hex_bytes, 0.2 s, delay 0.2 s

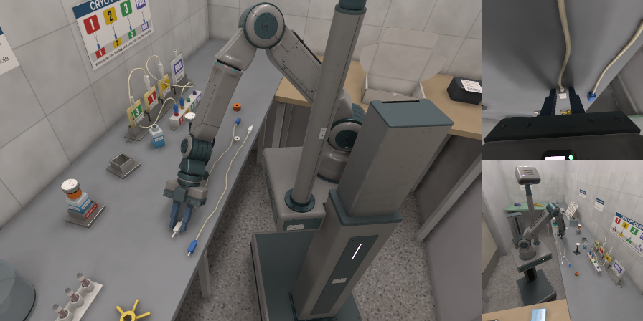R -157 696 468, -22 76 -61, 94 0 -34, 24. Base. Camera 711, 2 69 73, 100 -3 0

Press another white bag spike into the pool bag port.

8067FF80C800800800FFF800800800
